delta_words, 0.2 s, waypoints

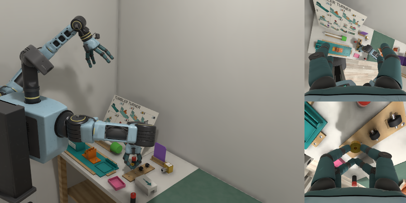R -49 854 1262, 2 99 -10, 99 0 12, 19, tips 18 -17 130, 19 18 131, -19 5 128, -19 -5 127. L -253 330 1436, 47 87 16, 81 -35 -47, 112, tips 19 66 131, 19 -66 131, -19 -66 131, -19 66 131. Base. Camera 1697, 2 35 94, 100 -7 0

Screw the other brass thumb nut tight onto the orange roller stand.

R left 51 up 12 away 23 ccw 15 close 15t500520491i500470484m500478487r500521487 L away 1 B500500500
